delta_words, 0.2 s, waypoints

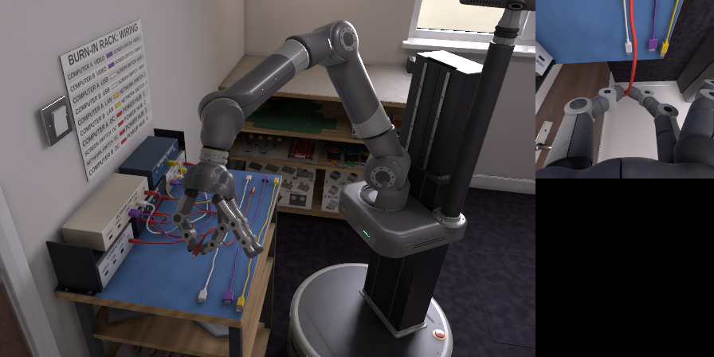R -131 606 712, -15 86 -48, 95 0 -30, 4, tips 0 -13 174, 30 124 158, 0 14 178, -30 126 156. Base. Camera 756, 1 52 85, 100 -3 0

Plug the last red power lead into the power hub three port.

R left 20 away 100 cw 29 close 4t500533480i500502497m500448463r500500500 B500500500
